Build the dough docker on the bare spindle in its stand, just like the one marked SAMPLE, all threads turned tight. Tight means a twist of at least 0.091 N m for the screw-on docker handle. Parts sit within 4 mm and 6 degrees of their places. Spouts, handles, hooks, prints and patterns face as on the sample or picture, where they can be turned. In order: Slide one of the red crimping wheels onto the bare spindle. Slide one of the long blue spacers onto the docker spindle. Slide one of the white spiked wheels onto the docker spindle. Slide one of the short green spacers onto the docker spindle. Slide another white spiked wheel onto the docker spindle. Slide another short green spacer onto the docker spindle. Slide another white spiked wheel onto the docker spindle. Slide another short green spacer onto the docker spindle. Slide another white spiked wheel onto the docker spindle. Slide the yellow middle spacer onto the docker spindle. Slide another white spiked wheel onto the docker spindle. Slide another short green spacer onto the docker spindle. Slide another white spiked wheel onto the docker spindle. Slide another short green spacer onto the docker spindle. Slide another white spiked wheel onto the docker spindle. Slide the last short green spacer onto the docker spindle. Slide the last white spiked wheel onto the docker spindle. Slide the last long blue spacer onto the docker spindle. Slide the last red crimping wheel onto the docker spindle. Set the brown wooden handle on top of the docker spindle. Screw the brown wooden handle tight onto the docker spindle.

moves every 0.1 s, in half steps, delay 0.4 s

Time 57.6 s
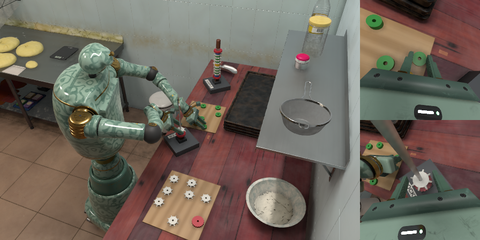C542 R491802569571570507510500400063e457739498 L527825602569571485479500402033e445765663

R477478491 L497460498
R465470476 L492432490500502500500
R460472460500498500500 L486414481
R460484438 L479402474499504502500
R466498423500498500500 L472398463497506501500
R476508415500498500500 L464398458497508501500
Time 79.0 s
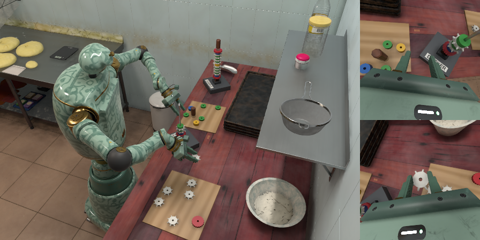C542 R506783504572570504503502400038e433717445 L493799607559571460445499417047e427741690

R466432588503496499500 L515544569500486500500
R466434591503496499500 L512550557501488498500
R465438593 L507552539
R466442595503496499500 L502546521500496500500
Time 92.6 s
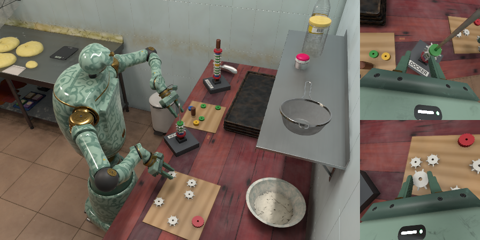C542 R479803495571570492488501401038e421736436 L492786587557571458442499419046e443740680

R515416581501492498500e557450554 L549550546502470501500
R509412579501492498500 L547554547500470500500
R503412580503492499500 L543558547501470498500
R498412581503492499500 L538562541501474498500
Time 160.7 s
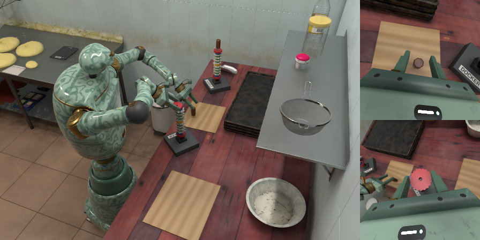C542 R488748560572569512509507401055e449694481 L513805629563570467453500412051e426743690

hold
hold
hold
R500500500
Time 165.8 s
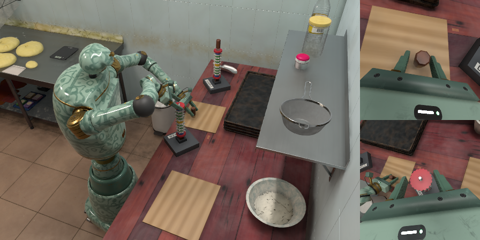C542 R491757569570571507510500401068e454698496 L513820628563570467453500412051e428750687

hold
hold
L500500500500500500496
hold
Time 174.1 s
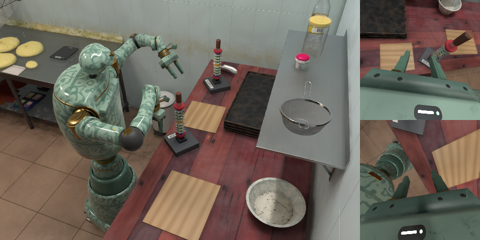C542 R458762528500600500580500440057e443708458 L491738616556570456438500421050e423724694

L502504528
L501500513
hold
hold
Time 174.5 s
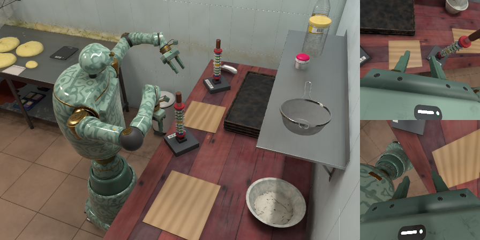C542 R458762528500600500580500440057e443708458 L493740631557570457440500420050e409723698

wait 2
R500498500 L500498500
R498488499e500496500 L498488499e500490500
R497470501e497484501 L497470501e498476499
R497456501e493472503 L497456501e501468498
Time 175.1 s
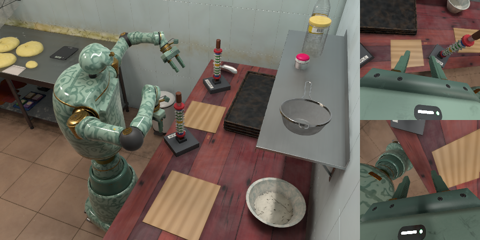C542 R458762528500600500580500440057e443708459 L493740634557570457440500420050e407723699

R497454501e493470503 L497454501e504468498
R500464500e493478503 L500464500e503472499
R503482499e496488502 L503482499e498474499
Re497498501 Le497484501
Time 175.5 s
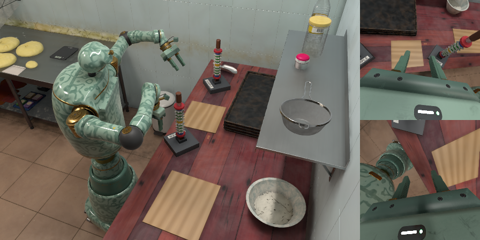C542 R458758528500600500580500440057e443706459 L493736634557570457440500420050e407721699

Le497494501
hold
hold
R503482507500490500500
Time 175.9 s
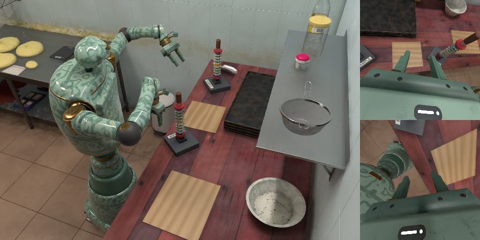C542 R458752528500600500580500440057e442702459 L493730634557570457440500420050e407715699

R510464517500480500500
R522446532500474500500
R533436544500474500500
R544434560500474500500
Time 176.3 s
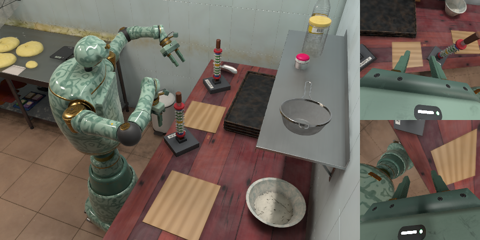C542 R459751529500600500581500442057e442701460 L493731634557570457440500420050e407714699

R552440572500476500500
R558454581500476500500
R563468585501474498500
R565484586501474498500
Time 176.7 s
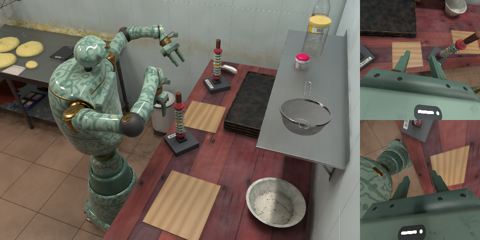C542 R464740536500600500590500456057e445697466 L493731634557570457440500420050e407714699

R561494584501476498500
R552504572501476498500
R541508557499474497500
R529508539499474497500
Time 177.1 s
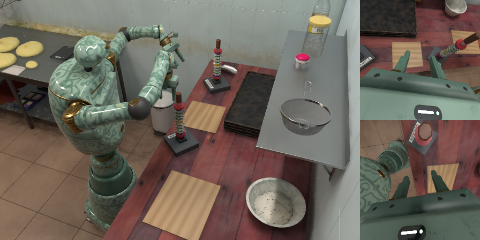C542 R477731552499600500596501473057e451692485 L493731634557571457440500420050e407714699

R520506524501476498500
R510504510501486498500
R503502502
hold
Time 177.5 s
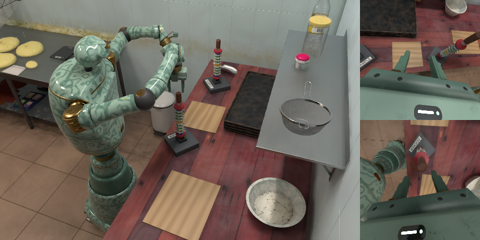C542 R487732566499600499600501491057e454696504 L493731634557571457440500420050e407714699

hold
R497510501500500500492
R497524501
R498542499
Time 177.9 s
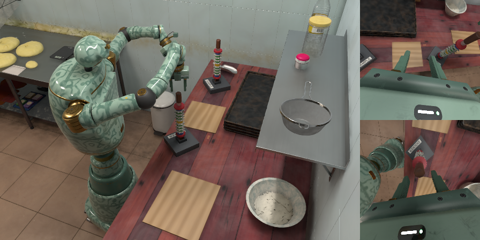C542 R489733568500600500600500500057e454698509 L493731634557570457440500420050e407714699

R500554500
R500554500
R498546499
R498532499
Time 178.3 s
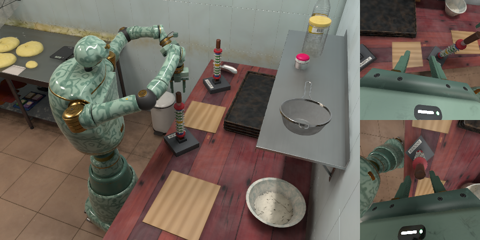C542 R489736569500600500600500500049e454700509 L493731634557570457440500420050e407714699

R498518499
R499506502
hold
hold
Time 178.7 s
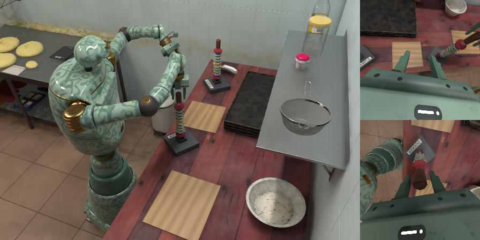C542 R489747568500600500600500500049e456709507 L493731634557570457440500420050e407714699

hold
R499500497
hold
hold
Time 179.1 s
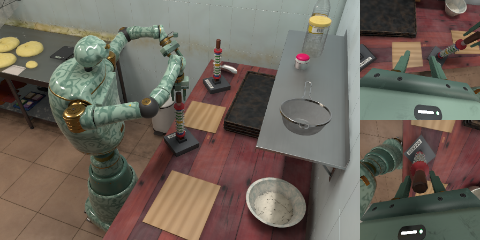C542 R489748569500600500600500500049e456709507 L493731634557570457440500420050e407714699

R498498499500500500480
hold
hold
hold
hold
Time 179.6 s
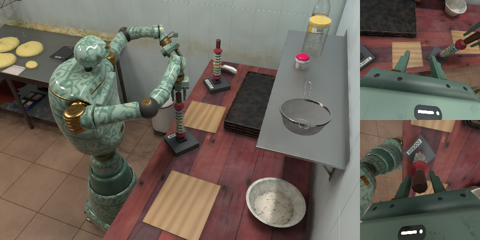C542 R489748568500600500600500500049e456709507 L493731634557570457440500420050e407714699

hold
R500498500501544498500
R500498500501588498500
R500500500500610500500
R500500500500612500500
R498500499501612498500
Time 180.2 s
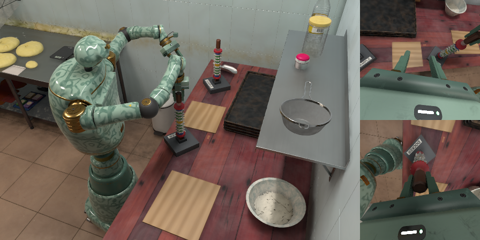C542 R489748568500600500600500497031e456709507 L493731634557570457440500420050e407714699

R499500497501610498500e491456496 Le501500498
R501500498501610498500
R500500500500612500500
R500500500498612499500
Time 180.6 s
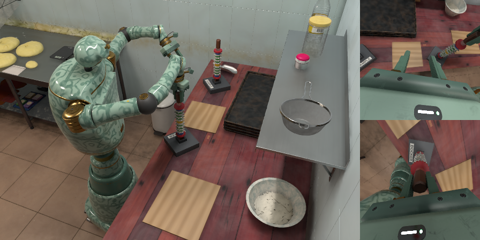C542 R489748568500600500562500421031e455701506 L493731634557570457440500420050e407714699

R500500500498610499500
R499500497501610498500e488460511
R499500497501606498500
R500500500498582499500
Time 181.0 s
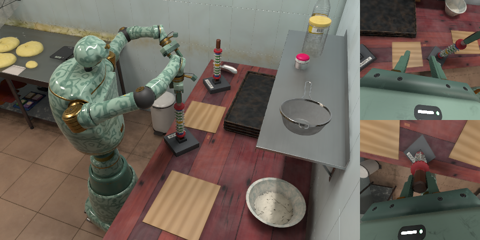C542 R489748568499600500496500400031e453695506 L493731634557570457440500420050e407714699

R500500500498554499500
R500500500498540499500e499498502
R499500497500536500500
R501500498500536500500e501504498
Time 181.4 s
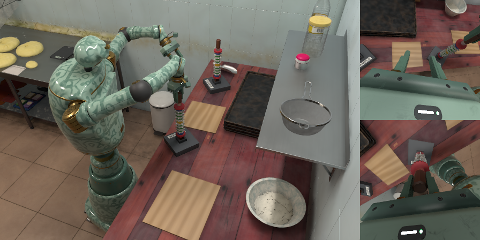C542 R489748568500600501428500431031e451687507 L493731634557570457440500420050e407714699

R500500500498542499500e501506498
R500500500498566499500e501506498
R498500499501592498500
R499500497501608498500e498494499
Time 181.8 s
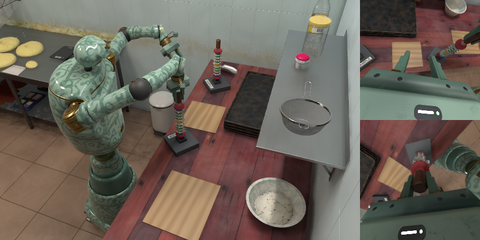C542 R489748568500600500409500458031e450686508 L493731634557570457440500420050e407714699

R500500500500612500500e501504498
R500500500500612500500e502504501
R500502500500612500500e499498502
R498500499499612497500e500498500
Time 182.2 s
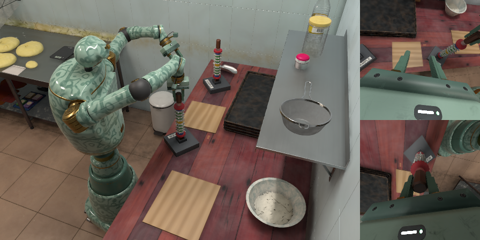C542 R489748568500600500400500506031e450686508 L493731634557570457440500420050e407714699

R498500499499612497500e499500497
R501502498500610500500e500502500
R501502498500612500500e499498502
R500502500498612499500e499500502
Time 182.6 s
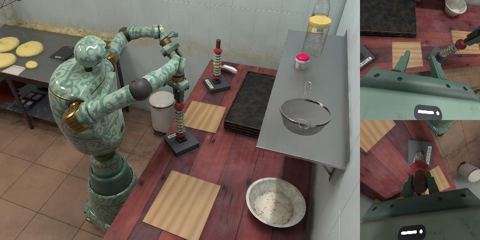C542 R489748568500600500443500582031e450686508 L493730634557570457440500420050e407714699

R498500499499612497500e501502498
R498502499501610498500
R501502498500604500500
R500502500498568499500
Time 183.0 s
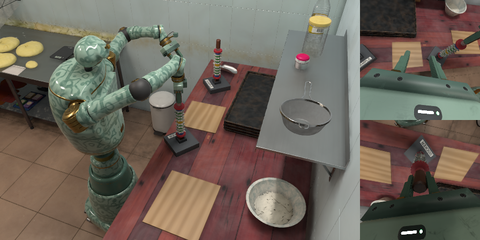C542 R489748568500600500510500600031e450686508 L493730634557570457440500420050e407714699

hold
hold
hold
R498502499500498500513
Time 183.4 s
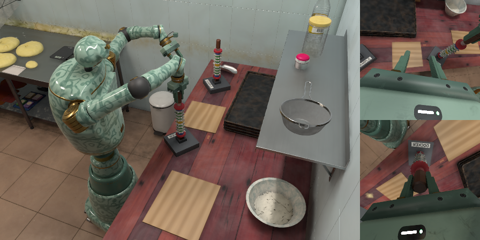C542 R489748568500600500577500564031e449683510 L493730634557570457440500420050e407714699

hold
hold
R500498500
R500498500498476499500
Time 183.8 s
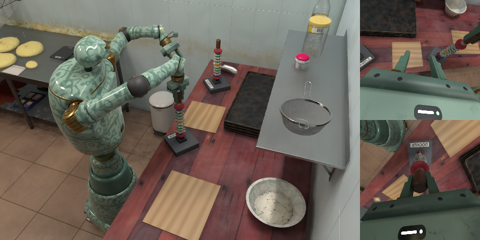C542 R489748568500600500578500562044e449683510 L493731634557570457440500420050e407714699

R499498502500434500500
R497498501500402500500
R498498499500390500500
R501500498500388500500
